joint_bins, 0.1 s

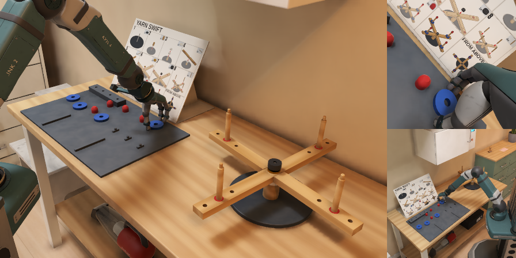R joints 31 36 106 0 0, 577 -289 23, 0 0 -100, 86 -51 0, 54, tips 15 12 124, 24 81 126, 6 82 125. Torso joints 474. Base. Camera -559 -531 655, 87 9 -49, 11 -99 1

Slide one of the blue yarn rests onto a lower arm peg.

128 128 128 128 128 124 128 129 128 128 126 128 128 127 128 128 128 128 128
